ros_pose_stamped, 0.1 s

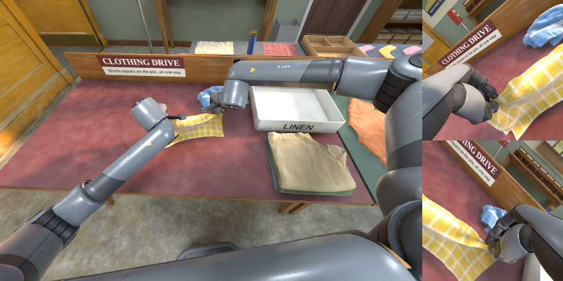R 624 -101 141, 13 1 -99, 99 10 13, 0, tips 16 51 119, 24 56 124, 6 58 125, -13 52 121. L 599 108 127, 12 2 -99, -99 -10 -12, 0, tips 17 -47 120, 25 -59 124, 6 -57 123, -13 -55 121. Base. Head -8 53. Camera 124 -10 621, 60 -8 -80, -14 -99 0
right_pose: {position: {x: 0.6238, y: -0.1012, z: 0.1407}, orientation: {x: 0.671, y: 0.739, z: 0.049, w: 0.045}}
right_gripper: {position: 0.0000}
right_thumb: {thumb_x: 0.0165, thumb_y: 0.0506, thumb_z: 0.1189}
right_index: {index_x: 0.0243, index_y: 0.0558, index_z: 0.1238}
right_middle: {middle_x: 0.0056, middle_y: 0.0579, middle_z: 0.1248}
right_ring: {ring_x: -0.0131, ring_y: 0.0525, ring_z: 0.1211}
left_pose: {position: {x: 0.5991, y: 0.1075, z: 0.1274}, orientation: {x: -0.741, y: 0.669, z: -0.038, w: 0.046}}
left_gripper: {position: 0.0000}
left_thumb: {thumb_x: 0.0172, thumb_y: -0.0468, thumb_z: 0.1202}
left_index: {index_x: 0.0246, index_y: -0.0591, index_z: 0.1242}
left_middle: {middle_x: 0.0056, middle_y: -0.0569, middle_z: 0.1232}
left_ring: {ring_x: -0.0132, ring_y: -0.0545, ring_z: 0.1211}
base: {forward: 0.0000, left: 0.0000, turn_left: 0.000}
head: {pan: -0.141, tilt: 0.924}

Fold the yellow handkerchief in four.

right_pose: {position: {x: 0.6044, y: -0.1027, z: 0.1323}, orientation: {x: 0.670, y: 0.738, z: 0.062, w: 0.057}}
right_thumb: {thumb_x: 0.0208, thumb_y: 0.0678, thumb_z: 0.1094}
right_index: {index_x: 0.0233, index_y: 0.0415, index_z: 0.1175}
right_middle: {middle_x: 0.0056, middle_y: 0.0487, middle_z: 0.1203}
right_ring: {ring_x: -0.0131, ring_y: 0.0524, ring_z: 0.1211}
left_pose: {position: {x: 0.5795, y: 0.1050, z: 0.1195}, orientation: {x: -0.739, y: 0.669, z: -0.050, w: 0.059}}
left_thumb: {thumb_x: 0.0211, thumb_y: -0.0678, thumb_z: 0.1091}
left_index: {index_x: 0.0237, index_y: -0.0427, index_z: 0.1178}
left_middle: {middle_x: 0.0056, middle_y: -0.0516, middle_z: 0.1206}
left_ring: {ring_x: -0.0134, ring_y: -0.0549, ring_z: 0.1211}
head: {pan: -0.144, tilt: 0.923}
